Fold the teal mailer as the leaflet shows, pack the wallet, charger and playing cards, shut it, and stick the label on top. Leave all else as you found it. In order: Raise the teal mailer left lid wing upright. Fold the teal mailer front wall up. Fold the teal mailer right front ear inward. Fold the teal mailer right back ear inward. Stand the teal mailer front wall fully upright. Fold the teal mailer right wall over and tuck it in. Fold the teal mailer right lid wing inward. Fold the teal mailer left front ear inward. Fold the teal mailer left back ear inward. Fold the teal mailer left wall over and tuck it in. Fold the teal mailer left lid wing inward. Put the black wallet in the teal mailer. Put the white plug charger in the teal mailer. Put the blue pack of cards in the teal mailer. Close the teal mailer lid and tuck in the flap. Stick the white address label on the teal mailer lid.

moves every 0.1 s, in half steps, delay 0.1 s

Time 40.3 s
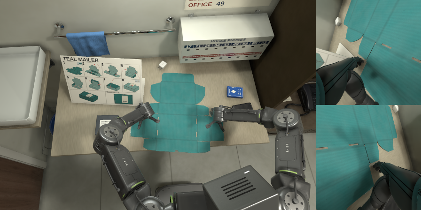C568 R578807349541586470475542587081t512469589i518610589m503611591r489611587l474605570e620712315 L470807353464586465487458410081t513531589i517390590m503389591r489389587l474394569e449711299

L501500498
hold
L501502498
R501504498 L501506498
R501506498
L500506497i501499499
L500506497
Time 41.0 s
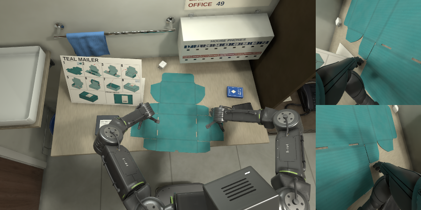C568 R578807349541587471475541587081t512469589i517610589m503611591r489611587l474605570e620712315 L471807352464587465487459410081t513531589i516390590m503389591r489389587l474394569e449712299

Li502499500
Li503499500
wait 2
R495502491i501501501 L506502490i504499500
R490500481 L514500478
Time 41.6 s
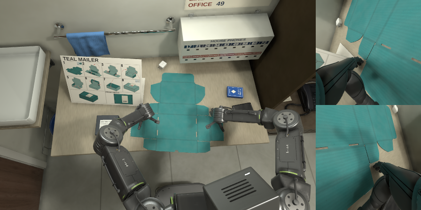C568 R578807349540587471475541588081t512469589i517610590m503611591r489611587l474605570e620712315 L471807352464587466487459410081t513531589i516390590m503389591r489389587l474394569e449712299

R496498471 L522498458i505499500e494490500
R509498461i503499501 L527498439i505501501
R527498449i504498501 L533498418
R539498441i503497501 L540498400i504504503
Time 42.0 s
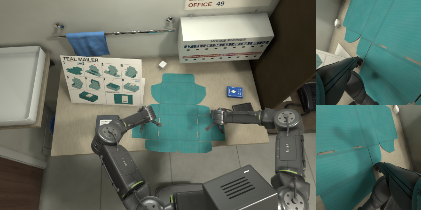C568 R579807343541587471475541588081t512469589i517611589m503611591r489611587l474605570e622712314 L475807344464587465488459410081t513531589i518387588m503389591r489389587l474394569e446710298

R543500437 L544500391e471508476
R543500437i502498501 L546500390i503504503e473520473
R540500443e550508471 L542500397e478520476
R534496450e547510472 L536498410i502503502e486514483
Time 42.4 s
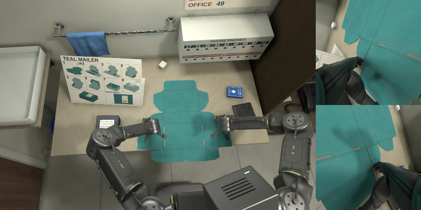C568 R585807335541586471475541588081t512469589i518610590m503611591r489611587l474605570e630711311 L481807330464587465488459410081t513531589i519389589m503389591r489389587l474394569e442712294

R524482465i501499501e539500478 L524482437i502503502
R513466482499498502500 L514464465497502500500
R491458489501492511500i499500500 L502454488498514499500i500501501
R471462488504484524500 L492452501497530497500i498499499
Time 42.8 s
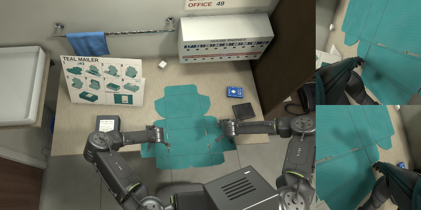C568 R587803331540587471474541587081t512469589i519609590m503611591r489611587l474605570e636710308 L484803322463586465486458410081t513531589i520392591m503389591r489389587l474394569e439711292

R454468483503478534500i499501499 L488456505497542497500i498498499
R447472482503474539500 L485456508497550497500i498498499
R444474482504474542500 L486458507498552496500
R443480481507472542500 L485458508500552497500
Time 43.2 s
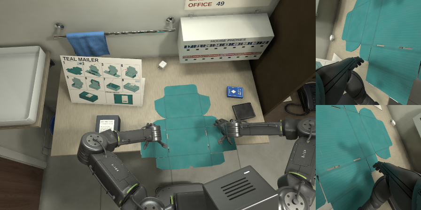C568 R579799329524594477454532583081t512469589i518610589m503611591r489611587l474605570e641709304 L481796324457587475462457418081t513531589i518390590m503389591r489389587l474394569e435705289

R430496475510470537500 L485458508500552497500e471472473
R415514468516468534500 L485458508500552497500e472476471
R400532460520466530500 L485458508498550496500
R390542457522464526500e458570507 L484458510498550496500
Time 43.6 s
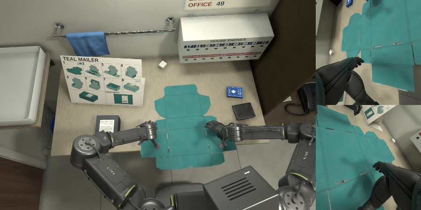C568 R565801325510599488436516575081t512469589i518610589m503611591r489611587l474605570e641714303 L479789326453587487440458432081t513531589i518390590m503389591r489389587l474394569e431701285

R387548455523464525500e449578504 L484460507498552496500e476478472
R391546456525466523500e448580500 L484460507500552497500e476484469
R419534466519474518500 L484460507500552497500e479484472
R451520477 L485460508500550497500e482482475
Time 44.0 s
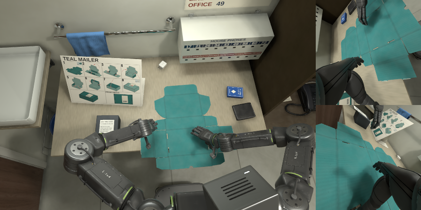C568 R551807320501600499424502565081t512469589i518610589m503611591r489611587l474605570e634725303 L476784328453588498425459448081t513531589i518390590m503389591r489389587l474394569e427698280

L489468507500536497500
hold
hold
hold
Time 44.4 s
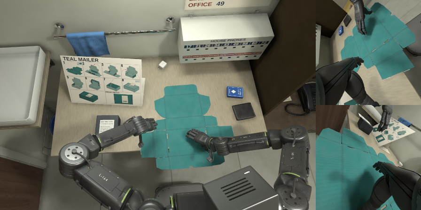C568 R548808319499600501422498563081t512469589i518610589m503611591r489611587l474605570e633727303 L475781329454589505417460460081t513531589i518390590m503389591r489389587l474394569e425696278

hold
hold
R500512500 L504482501499510502500
R500526500 L508464506499520502500
R499538502 L511448512500528500500
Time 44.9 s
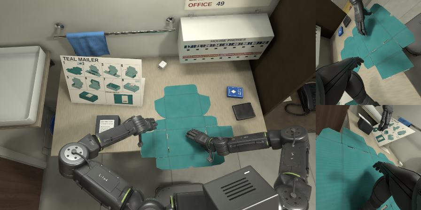C568 R548809319499600501422498563081t512469589i518610589m503611591r489611587l474605570e632728303 L475779329454589507416459464081t513531589i518390590m503389591r489389587l474394569e425695278

R499540502503500500500 L513444513500530500500
R498530499513500500500 L508458509500524500500
R500516497524500502500
R501504496537500502500
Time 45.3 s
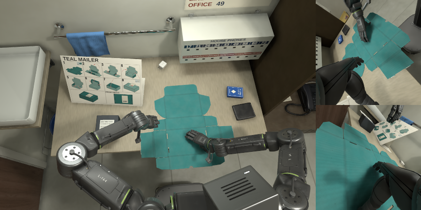C568 R547814320499600505422496562081t512468589i518610589m503611591r489611587l474605570e631733301 L477772331456589513412459476081t513531589i518390590m503389591r489389587l474394569e425692277

R502498494546502505500
R502498494551502504500e513552451
R502498494555500507500t501501500
R501498496556500505500m500499501
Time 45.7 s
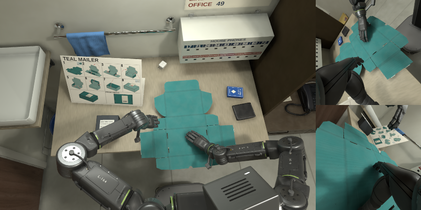C568 R547814320497596529422480560081t512468589i518610589m503612590r489611587l474605570e633740294 L477772331456589513412459476081t513531589i518390590m503389591r489389587l474394569e425692277

R501498496556500505500m500498501
R502498494554500504500e494542461
R501498496549500504500 L503502500
R500500497536500504500t501501501 L504518501502504501500
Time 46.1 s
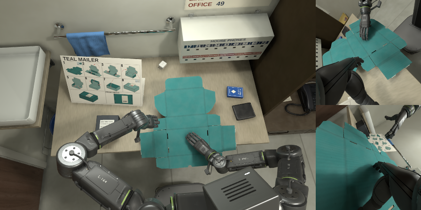C568 R548812320496583556423462551081t513469588i518610589m503611590r489611587l474605570e633746287 L477772331456589513412459476081t513531589i518390590m503389591r489389587l474394569e425692277

L509538502504510501500
L512554502504514501500
R502502501t501501502m500498502 L510562503506514500500
L498562512505510497500e511522517
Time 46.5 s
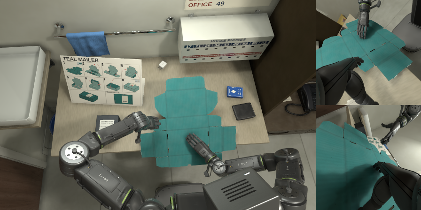C568 R547812319495579561423458548081t512469588i518610589m503611591r489611587l474605570e633748286 L478779332456588518411459481081t513531589i518390590m503389591r489389587l474394569e427695280

Rt502501502 L485562518504506493500
L478560526502502486500
Rm501497501 L480562530498498480500
L491562532495496478500
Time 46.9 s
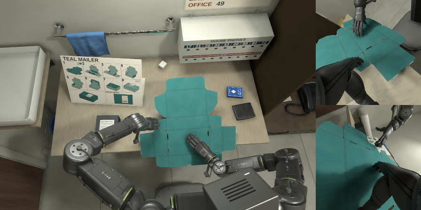C568 R548812319495579561423458548081t512469589i518610589m503610591r489611587l474605570e633748286 L476789336463591518408466482081t513531589i518390590m503389591r489389587l474394569e428699281

L501562533492496472500
Rm500499501 L511560533490496471500
Rm500501499 L520558532487494468500
Rm500502499 L528556532486494467500r499501501
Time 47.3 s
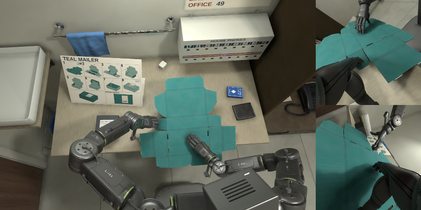C568 R548812319496579561423459549081t512469589i518610589m504609592r489611587l474605570e633748286 L477797340475596513404478482081t513531589i518390590m503389591r490389587l474394569e431707284

L537552528481494463500
L546546523478496461500
Rm499501500 L556540518474498457500
Rt502501501 L561530512471498457500
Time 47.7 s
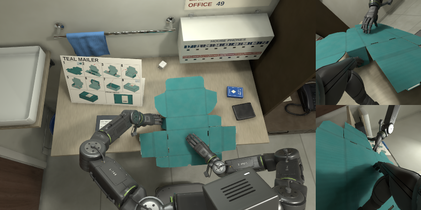C568 R548812319496579561423459549081t513469589i518610589m503611591r489611587l474605570e633748286 L485806344497600499402497481081t513531589i518390590m503390591r489390588l474394569e437719287

L565520507471498457500
L568510500470498454500
Rm500499500 L566502493473498454500
Rt502501502 L549500491481498463500
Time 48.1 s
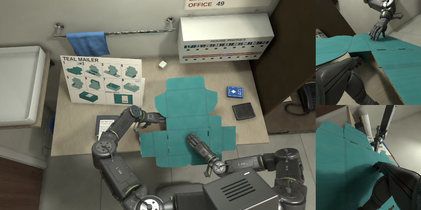C568 R548812319495579561423458548081t513469589i518610589m503612590r489611587l474605570e633748286 L494808344518597486403515480081t513531589i517390590m503390591r489390588l474394569e445729289

Rm500499501 L525498495493498481500
L492498504507494501500i501499499
L461498512521490518500
Rm501498502 L435488518530484523500i501499498
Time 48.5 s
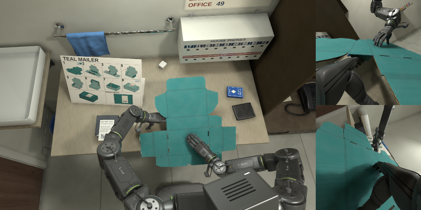C568 R548812319495579561423458548081t513469589i518610589m503612590r489611587l474605570e633748286 L496808344523596486405520477081t513531589i518390590m503389591r489390588l474394569e446731288

L424476519533480517500
L435466518530478502500i500499499
L458464519526476485500
Rt501501500m501497501 L490468518522478471500
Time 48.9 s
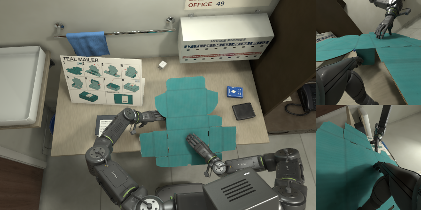C568 R548812319495579561423458548081t513469589i518610589m503612591r489611587l474605570e633748286 L485803348521598505408522469081t513531589i518389589m503389591r489390588l474394569e437728281

L516470516519482461500i500500501
L545472509518494457500e513552469
L562472500516506459500e526560475
R502504504494500500500m501498502 L558474494513512469500e528552485
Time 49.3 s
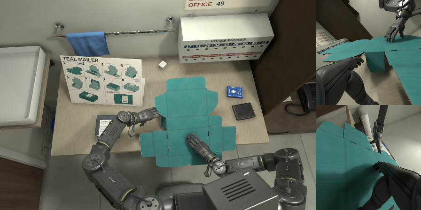C568 R547812319495579561423458548081t513469588i518610589m503611590r489611587l474605570e633748286 L490799350539591514415541468081t513531589i518389590m503390591r489390588l474394569e437734276

R502504504484500500500 L536478491508514478500e522534492
R500506506473500498500t501502502m502497503 L518486491503514490500i500500499e517520499
R502508507464500496500 L506492492501514496500
R501510508457500495500t499501501 L502496491500514503500i501498498
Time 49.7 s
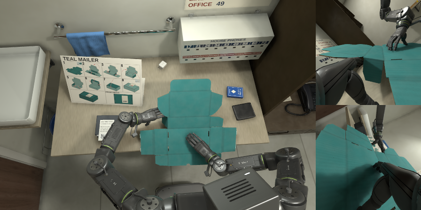C568 R548812319494584553423462552081t514469589i518610589m501613589r489611587l474605570e634746287 L495797349548587514417550475081t513531589i516393592m503389591r489390588l474394569e440739275

R501512508453500494500m504495504 L500498487499514507500i502496497
R501514508448500493500m505494505 L499500483498516512500i503495496
R502516507445500493500m505493506 L498500480497518516500i503495496
R502518504445500493500t498500501m506492507e485454552 L499504476496520517500i504495496
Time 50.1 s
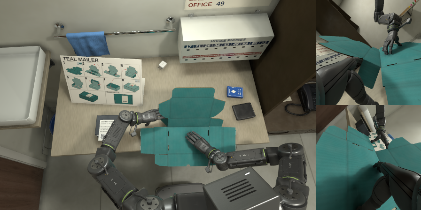C568 R547813320495594533423475559081t514469589i518611589m501614588r489611587l474605570e634741291 L495797347544589510413545481081t513531589i515392591m503389591r489390588l474394569e440738276

R503520503447500492500t498500500i500499501m506491507 L500504472497520519500i505495496
R503520503449500489500t498500500m505489507 L503506469497518519500i505495496
R506516502453500487500t499501501m502489507 L501510467499516517500
R504512501462500486500m501488507 L503510466
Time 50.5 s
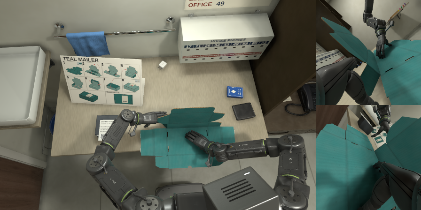C568 R547815319499600506422496563081t513468588i518610589m507614589r489611587l474605570e632734299 L494799342536593504407536490081t513531589i519388588m503389591r489390588l474394569e439735277

R506510500472500484500m500488507 L499504470499506507500
Ri499499501m499487507 L484496491499496507500i502500500
L462490515498488512500
Rm498486508 L437484523496480520500i502501501
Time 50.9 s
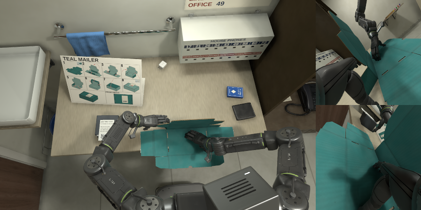C568 R547814319502600499422502563081t512469590i518611589m507614589r489611587l474605570e629730303 L493799340532595503406532489081t513531589i519387587m503389591r489390588l474394569e436734276

Rt501499499m498485508 L420482514495474527500i501502502
Rm498484508 L419482494493466533500i500502502
Ri499499501m497484509 L421486478490460536500i499502502
Rm497483509 L433492465488454537500e444434458
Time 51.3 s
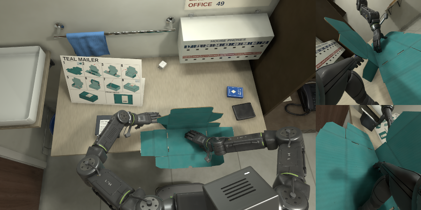C568 R547814319502600499422502562081t513468589i518610590m507613589r489611587l474605570e629730303 L480797341516599504405517473081t513531589i519389589m503389591r489390588l474394569e430727272

Rm496483509 L443496460487452534500
Rm496482509 L462498468492462525500i499500500
Ri500499501 L478498479
Rm495481510 L493498489498490506500
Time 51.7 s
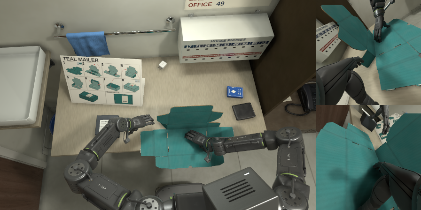C568 R547814319502600499422502562081t513468589i517610590m506613589r489611587l474605570e629730303 L472796336500600501412501452081t513531589i518390590m503389591r489390588l474394569e424719267

L500498497
Rm495480510
Ri501499500
R510514498m495479509 L505502494
R513514503492494491500m494479509 L514520462500504500500
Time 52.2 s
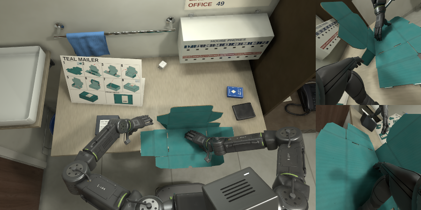C568 R547814319502600499421502562081t513468589i517609590m505613590r489611587l474605570e629730303 L471796336500600500413500451081t513531589i518390590m503389591r489390588l474394569e423719267

R516512509492484488500i501500500 L525538427
R519510511490478487500i501500500m494478509 L541542396498498496500
R520510514489474485500 L555532382495488491500
R521512515489472485500i501501500e461444543 L566518378492478488500
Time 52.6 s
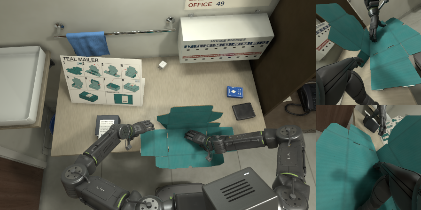C568 R548814321504600499416504554081t513468589i518609590m503612590r489611587l474605570e628726306 L475801325500600500412500452081t513531589i518390590m503389591r489390588l474394569e421719261

R521512515492472485500m496479510e454440545 L574508377490472484500
R523512516492472485500e453438544 L580504374487468481500
R523512516492472485500i499500500m497479510e450442541 L581502375488466480500
R521512518490472484500e447444539 L586504379488464480500
